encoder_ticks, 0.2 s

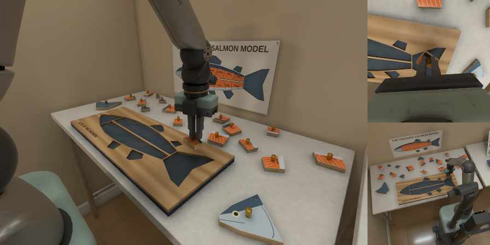R joints -1 20 0 121 0 39 -12, 465 8 918, 1 0 -100, 23 -97 0, 12. Torso joints 503. Base. Camera 108 -300 1172, 64 64 -42, 70 -71 -2
2033,2279,2046,3421,2048,2487,1912,12,503,0,0,2048

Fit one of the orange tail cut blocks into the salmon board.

1974,2269,2076,3438,2031,2480,1934,0,503,0,0,2048
